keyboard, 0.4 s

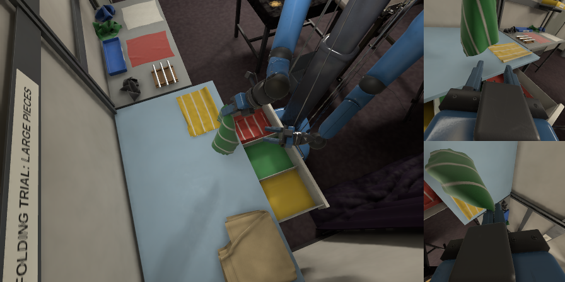R 30 658 414, -67 74 8, -71 -60 -36, 6. L 230 880 424, -95 17 26, 26 0 97, 48. Base. Camera 1826, -4 91 41, 100 4 0

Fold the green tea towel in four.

R> x6
